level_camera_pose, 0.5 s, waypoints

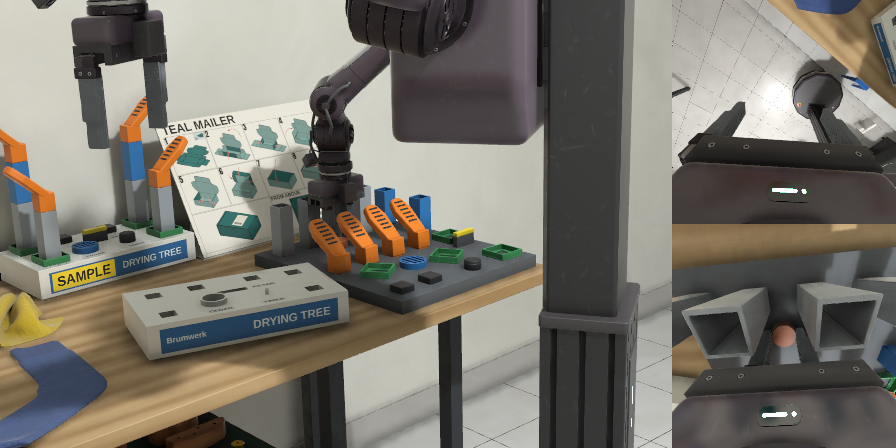R -20 568 1994, 0 100 0, 75 0 66, 33. L -233 183 1110, 0 100 0, 36 0 93, 110. Base. Camera 616, -1 26 96, 100 4 0
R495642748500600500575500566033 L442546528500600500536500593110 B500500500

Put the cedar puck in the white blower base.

R483629737500600500575500566027
